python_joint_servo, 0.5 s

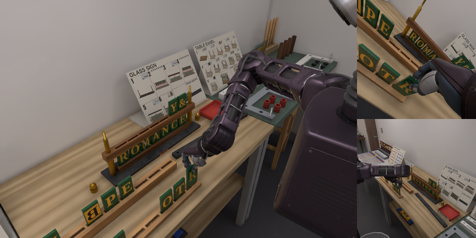R joints 86 35 -124 128 28 -79 117, 413 -87 110, -2 0 -100, 100 -9 -2, 4, tips 13 30 104, 20 47 105, 5 46 106, -8 35 47, -18 34 43. Torso joints 796. Base. Camera 85 403 729, 50 -65 -58, -80 -61 -1
arm.servo_j([1.499, 0.612, -2.161, 2.243, 0.484, -1.379, 2.045])
arm.gripper.move(0.004)
arm.move_thumb(0.013, 0.030, 0.104)
arm.move_index(0.020, 0.047, 0.105)
arm.move_middle(0.005, 0.046, 0.106)
arm.move_ring(-0.008, 0.035, 0.047)
arm.move_little(-0.018, 0.034, 0.043)
torso.move(0.796)
base.move(0.000, 0.000, 0.000)

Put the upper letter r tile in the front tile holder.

arm.servo_j([1.499, 0.612, -2.160, 2.237, 0.485, -1.374, 2.041])
arm.gripper.move(0.000)
arm.move_thumb(0.014, 0.042, 0.100)
arm.move_index(0.018, 0.041, 0.103)
arm.move_middle(0.005, 0.041, 0.103)
